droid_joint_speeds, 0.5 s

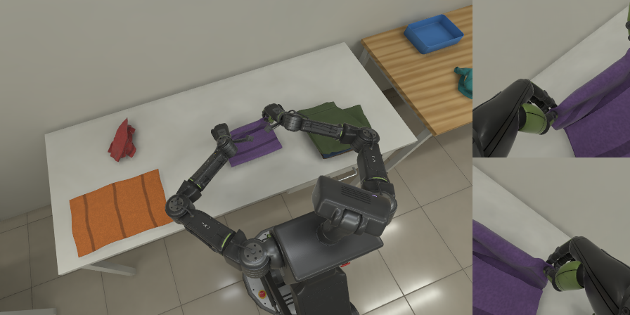R joints 71 32 -75 92 32 -62 63, 628 -93 897, 23 10 -97, 97 7 24, 0, tips 21 48 121, 21 64 127, 4 53 124, -13 51 122, -28 53 109. L joints 75 38 -82 97 34 -62 68, 614 125 896, 23 -7 -97, -97 5 -24, 0, tips 16 -46 122, 21 -61 127, 3 -55 125, -13 -49 121, -28 -51 109. Torso joints 374. Base. Camera -37 288 2066, 41 -13 -90, -35 -94 -2

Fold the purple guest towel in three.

[-0.20, 0.16, -0.07, 0.42, -0.51, -0.06, 0.36, 1.00, 0.000, 0.000, 0.000, 0.000, 0.000, 0.000, 0.000, 0.000, 0.000, 0.000, 0.000, 0.000, 0.000, 0.000, 0.000, -0.22, 0.14, -0.02, 0.39, -0.53, -0.08, 0.33, 1.00, 0.000, 0.000, 0.000, 0.000, 0.000, 0.000, 0.000, 0.000, 0.000, 0.000, 0.000, 0.000, 0.000, 0.000, 0.000, 0.002, 0.000, 0.000, 0.000]
